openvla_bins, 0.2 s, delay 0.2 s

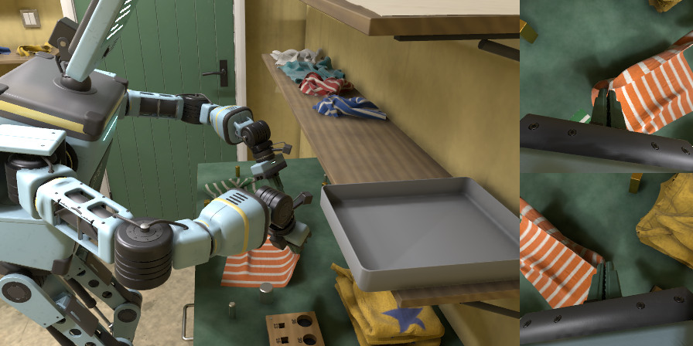R 92 192 1070, 31 59 75, 78 29 -55, 2. L 65 69 1316, 37 92 14, -63 36 -68, 2. Base. Camera 1600, 0 -88 -47

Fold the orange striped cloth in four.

128 128 128 128 128 128 8 128 128 128 128 128 128 12 128 128 128
